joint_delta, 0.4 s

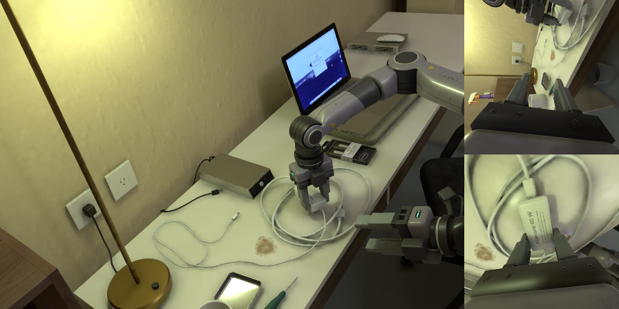R joints 102 71 -110 94 -86 82 99, 431 -439 44, -3 0 -100, -97 -22 2, 46. L joints 97 -8 -105 108 -162 71 13, 391 -194 155, 72 -60 -34, -28 21 -94, 50. Torso joints 240. Camera 616 358 780, -1 -83 -56, -98 13 -18

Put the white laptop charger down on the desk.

R472484494485495468533490
